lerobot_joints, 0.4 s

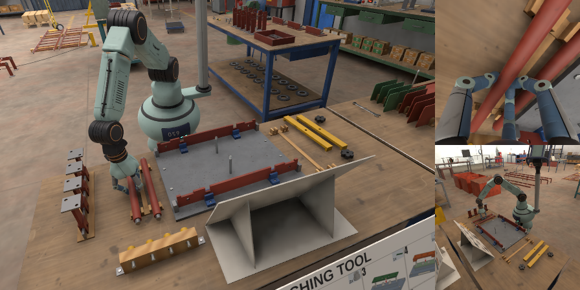R joints 30 38 96 14 44 -131, 443 -242 22, 0 11 -99, -2 99 11, 14, tips 0 -24 147, 6 9 141, -6 9 141. Torso joints 279. Base. Camera 1174 -179 676, -77 27 -58, 36 93 -4
{"j1.pos": 30.2, "j2.pos": 38.1, "j3.pos": 95.6, "j4.pos": 13.6, "j5.pos": 43.9, "j6.pos": -131.2, "grip.pos": 10, "thumb_x.pos": 0.0, "thumb_y.pos": -23.7, "thumb_z.pos": 146.6, "index_x.pos": 6.1, "index_y.pos": 8.8, "index_z.pos": 140.6, "middle_x.pos": -5.8, "middle_y.pos": 8.7, "middle_z.pos": 140.5, "t1.pos": 278.7, "forward.pos": 0.0, "left.pos": 0.0, "turn_left.pos": 0.0}

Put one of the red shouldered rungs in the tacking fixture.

{"j1.pos": 30.3, "j2.pos": 37.0, "j3.pos": 95.6, "j4.pos": 13.3, "j5.pos": 44.8, "j6.pos": -130.9, "grip.pos": 0, "thumb_x.pos": 0.0, "thumb_y.pos": 3.9, "thumb_z.pos": 132.3, "index_x.pos": -4.9, "index_y.pos": -7.2, "index_z.pos": 130.5, "middle_x.pos": 5.2, "middle_y.pos": -7.3, "middle_z.pos": 130.5, "t1.pos": 278.8, "forward.pos": 0.0, "left.pos": 0.0, "turn_left.pos": 0.0}
